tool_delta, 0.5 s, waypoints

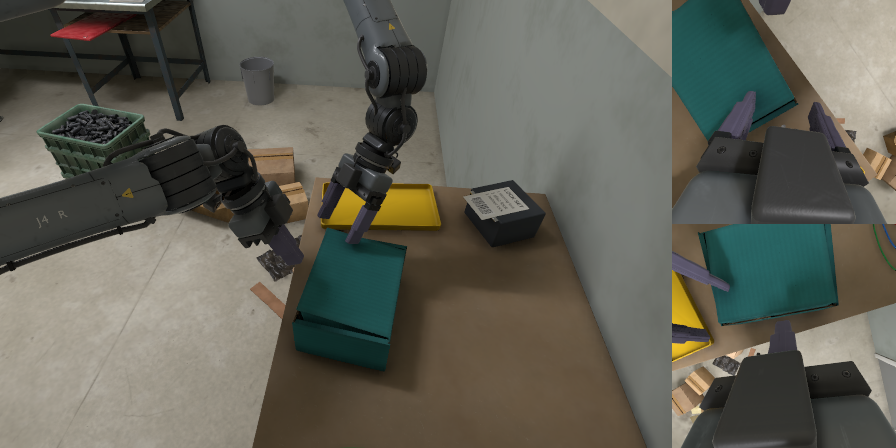R -69 510 441, 46 88 -12, -25 0 -97, 0. L 10 530 536, -41 84 -36, -60 5 80, 77. Base. Camera 651, 0 70 71, 100 -1 0

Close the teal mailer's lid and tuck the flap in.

R498500468500500500500 L491500515489501493501
